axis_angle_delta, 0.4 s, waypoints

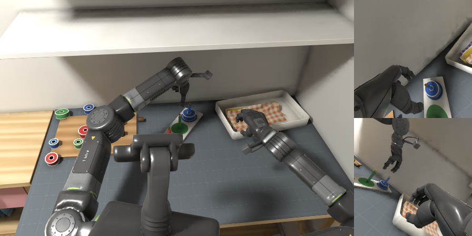R 626 -198 106, 54 30 -79, 69 38 61, 30, tips 15 24 124, 21 69 125, 4 69 125, -13 70 122, -28 72 109. L 738 43 120, 0 0 -100, -99 -14 0, 69, tips 15 -5 124, 24 -89 126, 6 -89 125, -10 -40 66, -21 -39 60. Base. Camera -198 -105 855, 73 14 -67, 19 -98 1

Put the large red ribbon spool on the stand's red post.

right position: 0.0 0.0 0.0; rotation: -0.97 -0.15 -0.17 0.1; gripper: 3.0; thumb: 0.0 0.0 0.0; index: 0.0 0.1 0.0; middle: 0.0 0.0 0.0; ring: 0.0 0.0 0.0; little: 0.0 0.0 0.0
left position: -6.9 13.9 0.4; rotation: -0.01 0.05 1.00 8.0; gripper: 6.9; thumb: 0.0 0.0 0.0; index: 0.0 0.0 0.0; middle: 0.0 0.0 0.0; ring: 0.0 0.0 -0.1; little: 0.0 0.0 0.0
base: 0.0 0.0 0.0
